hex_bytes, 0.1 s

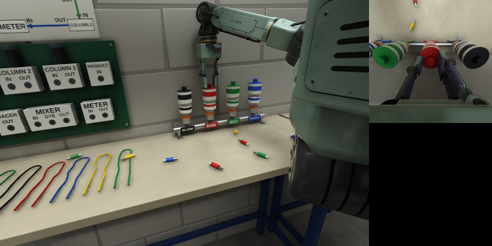R 97 100 719, 0 100 0, -97 0 -26, 34. Base. Camera 316, -2 35 93, 100 7 0

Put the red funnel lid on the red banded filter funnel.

81A7FE78C80080080062B800800800
